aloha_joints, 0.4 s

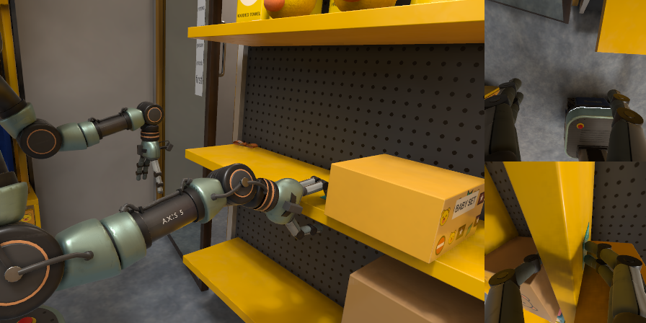R joints 3 20 100 -5 -36 27, 647 -389 651, 92 -20 -34, 34 -7 94, 56, tips 0 -37 145, 12 37 146, -12 37 146. L joints 25 0 81 0 -106 90, 544 238 537, 0 0 -100, 0 -100 0, 126, tips 0 75 145, 12 -74 147, -12 -74 147. Torso joints 443. Camera 103 -757 924, 62 74 -27, 77 -63 7
[0.433, 0.000, 1.419, 0.000, -1.852, 1.572, 1.00, 0.000, 0.075, 0.145, 0.012, -0.074, 0.147, -0.012, -0.074, 0.147, 0.054, 0.355, 1.739, -0.094, -0.624, 0.474, 0.45, 0.000, -0.037, 0.145, 0.012, 0.037, 0.146, -0.012, 0.037, 0.146, 0.443]

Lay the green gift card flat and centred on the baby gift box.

[0.433, 0.000, 1.418, 0.000, -1.852, 1.572, 1.00, 0.000, 0.075, 0.145, 0.012, -0.074, 0.147, -0.012, -0.074, 0.147, -0.048, 0.350, 1.860, -0.146, -0.655, 0.523, 0.43, 0.000, -0.037, 0.145, 0.012, 0.034, 0.146, -0.012, 0.034, 0.146, 0.443]
